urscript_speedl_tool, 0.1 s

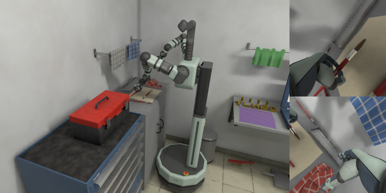R 98 644 1948, 0 100 0, -94 0 35, 81, tips 13 -10 103, 18 89 104, 3 90 105, -11 90 102. L -57 790 1716, 0 100 0, 90 0 -44, 4, tips 14 -27 90, 15 -49 91, 5 -37 54, -9 -35 49. Base. Camera 1734, 1 44 90, 100 -2 0

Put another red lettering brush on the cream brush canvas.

speedl(in_tool([-0.004, 0.000, 0.001, 0.00, 0.00, 0.00]), a=5) # right
rq_move(0) # right
set_thumb([0.000, 0.000, 0.000]) # right
set_index([0.000, 0.000, 0.000]) # right
set_middle([0.000, 0.000, 0.000]) # right
set_ring([0.000, 0.000, 0.000]) # right
speedl(in_tool([0.142, 0.129, 0.002, -0.04, 0.00, -0.07]), a=5) # left
rq_move(255) # left
set_thumb([0.000, 0.000, 0.000]) # left
set_index([0.000, 0.000, 0.000]) # left
set_middle([0.000, 0.000, 0.000]) # left
set_ring([0.000, 0.000, 0.000]) # left
set_base([0.000, 0.000, 0.00])
